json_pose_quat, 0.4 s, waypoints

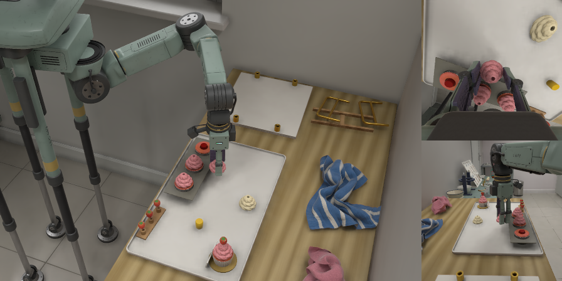R 658 -180 887, 1 0 -100, 20 -98 0, 46. Camera 783 -1217 1940, -10 73 -68, 99 14 0
{"arm": {"position": [0.658, -0.180, 0.887], "rotation": [0.000, 0.995, 0.099, 0.003], "gripper": 0.046}}

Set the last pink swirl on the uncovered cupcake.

{"arm": {"position": [0.612, -0.106, 0.907], "rotation": [-0.001, 0.977, 0.212, -0.002]}}
